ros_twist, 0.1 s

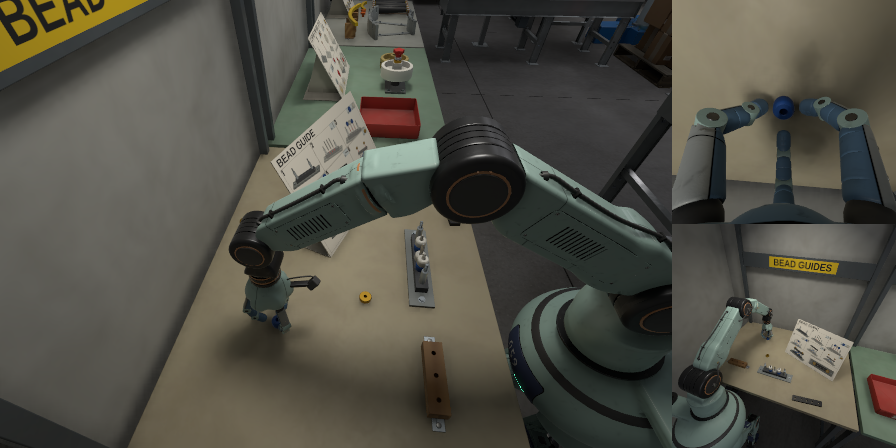R 601 -55 38, 1 0 -100, 39 92 1, 40, tips 0 -28 147, 24 14 147, -25 14 146. Base. Camera 449 312 703, 3 -70 -71, -100 -4 -1

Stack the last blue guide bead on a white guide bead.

twist: {linear: {x: -0.002, y: -0.002, z: -0.018}, angular: {x: 0.00, y: 0.00, z: 0.00}}
gripper: {position: 0.041}
thumb: {thumb_x: 0.000, thumb_y: 0.000, thumb_z: 0.000}
index: {index_x: 0.000, index_y: 0.000, index_z: 0.000}
middle: {middle_x: 0.000, middle_y: 0.000, middle_z: 0.000}
cmd_vel: {linear: {x: 0.000, y: 0.000}, angular: {z: 0.00}}
